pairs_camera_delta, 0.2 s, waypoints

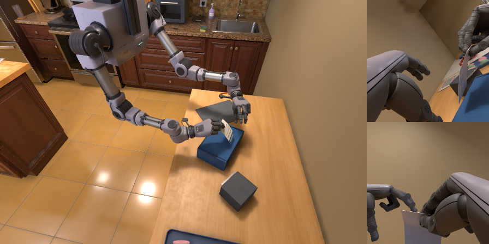R 188 19 933, 90 7 42, 41 -42 -81, 0, tips 15 41 124, 21 51 125, 5 51 124, -12 43 56, -28 40 51. L 294 -5 984, 6 100 0, -6 0 100, 91, tips 15 7 125, 25 -100 125, 5 -100 125, -11 -40 66, -27 -38 59. Base. Camera 858, 0 -71 -71

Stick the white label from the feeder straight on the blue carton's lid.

R: position x=+0 y=+1 z=+0 rotation rx=+0.0 ry=-0.1 rz=-0.1 thumb thumb_x=+2 thumb_y=+13 thumb_z=-5 index index_x=-1 index_y=-9 index_z=-4 middle middle_x=+0 middle_y=-6 middle_z=-3 ring ring_x=+0 ring_y=-1 ring_z=+0 little little_x=+0 little_y=+0 little_z=+0 | L: position x=+0 y=+0 z=+0 grip=-1 thumb thumb_x=+0 thumb_y=+0 thumb_z=+0 index index_x=+0 index_y=+0 index_z=+0 middle middle_x=+0 middle_y=+0 middle_z=+0 ring ring_x=+0 ring_y=+0 ring_z=-1 little little_x=+0 little_y=+0 little_z=+0 | base forward=+0 left=+0 turn_left=+0.0
